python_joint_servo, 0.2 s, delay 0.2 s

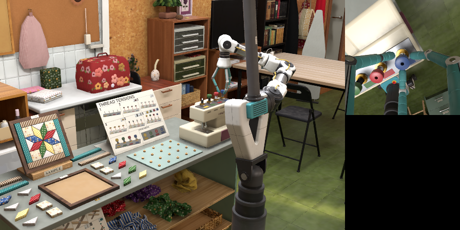R joints 125 73 -89 112 108 -112 -165, 497 -416 1039, -1 0 -100, -89 -46 0, 34, tips 0 -23 199, 20 12 199, -20 12 199. Torso joints 239. Base. Camera -963 1561 1717, 65 -69 -32, -72 -69 1
arm.servo_j([2.188, 1.273, -1.547, 1.958, 1.893, -1.958, -2.874])
arm.gripper.move(0.034)
arm.move_thumb(0.000, -0.023, 0.199)
arm.move_index(0.020, 0.012, 0.199)
arm.move_middle(-0.020, 0.012, 0.199)
torso.move(0.239)
base.move(0.000, 0.000, 0.000)

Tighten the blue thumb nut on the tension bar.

arm.servo_j([2.191, 1.266, -1.543, 1.949, 1.896, -1.964, -2.872])
arm.gripper.move(0.021)
arm.move_thumb(0.000, -0.014, 0.199)
arm.move_index(0.014, 0.008, 0.199)
arm.move_middle(-0.015, 0.008, 0.199)
